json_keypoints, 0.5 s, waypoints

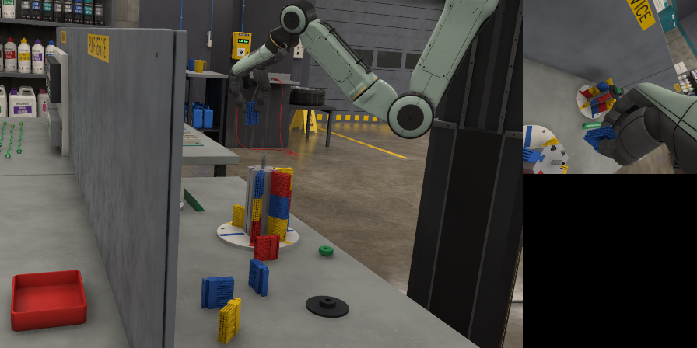R 192 -512 357, -33 -10 -94, 27 -96 0, 14, tips 19 38 149, 30 71 150, 8 72 150, -13 52 68. Base. Camera 1351 324 510, -81 -55 -23, -57 81 7
{"arm": {"points": [232.0, -500.2, 469.6, 187.7, -495.6, 356.9, 196.7, -528.0, 357.1], "thumb": [19.2, 38.4, 148.5], "index": [30.3, 70.5, 150.2], "middle": [8.1, 71.6, 149.7], "ring": [-13.3, 51.8, 67.9]}, "base": [0.0, 0.0, 0.000]}

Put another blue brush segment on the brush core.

{"arm": {"points": [256.7, -526.9, 405.4, 218.9, -506.2, 292.9, 213.1, -525.4, 293.1], "thumb": [21.6, 57.3, 142.6], "index": [28.4, 59.3, 146.2], "middle": [7.1, 63.7, 146.2], "ring": [-13.3, 51.9, 67.9]}, "base": [-0.1, 0.0, 0.001]}
